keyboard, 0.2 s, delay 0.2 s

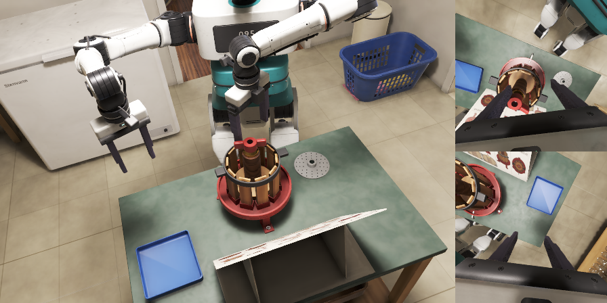R -321 727 651, 0 100 0, -84 0 -54, 72. L -10 756 769, 1 100 0, 67 -1 74, 105. Base. Camera 1035, -8 74 67, 99 11 0

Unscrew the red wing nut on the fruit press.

L> d21 r1 s16
